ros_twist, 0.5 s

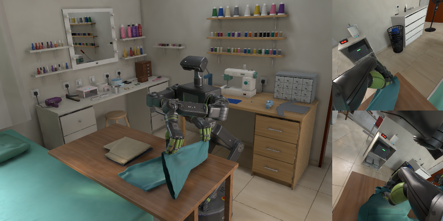R 259 322 940, 5 27 -96, 12 95 28, 2, tips 14 30 124, 21 46 124, 2 48 126, -13 49 123, -27 49 109. L 649 451 1053, 38 0 -93, -11 -99 -4, 0, tips 13 -38 126, 22 -50 126, 4 -52 126, -13 -47 122, -28 -49 110. Base. Camera 1285 1322 1644, -56 -76 -34, -79 60 -5

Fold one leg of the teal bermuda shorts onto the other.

right_twist: {linear: {x: 0.008, y: -0.048, z: -0.045}, angular: {x: 0.00, y: 0.00, z: 0.02}}
right_gripper: {position: 0.000}
right_thumb: {thumb_x: 0.000, thumb_y: 0.000, thumb_z: 0.000}
right_index: {index_x: 0.000, index_y: 0.000, index_z: 0.000}
right_middle: {middle_x: 0.000, middle_y: 0.000, middle_z: 0.000}
right_ring: {ring_x: 0.000, ring_y: 0.000, ring_z: 0.000}
right_little: {little_x: 0.000, little_y: 0.000, little_z: 0.000}
left_twist: {linear: {x: 0.015, y: -0.080, z: -0.044}, angular: {x: 0.04, y: -0.02, z: 0.02}}
left_gripper: {position: 0.000}
left_thumb: {thumb_x: 0.000, thumb_y: 0.000, thumb_z: 0.000}
left_index: {index_x: 0.000, index_y: 0.000, index_z: 0.000}
left_middle: {middle_x: 0.000, middle_y: 0.000, middle_z: 0.000}
left_ring: {ring_x: 0.000, ring_y: 0.000, ring_z: 0.000}
left_little: {little_x: 0.000, little_y: 0.000, little_z: 0.000}
cmd_vel: {linear: {x: 0.000, y: 0.000}, angular: {z: 0.000}}
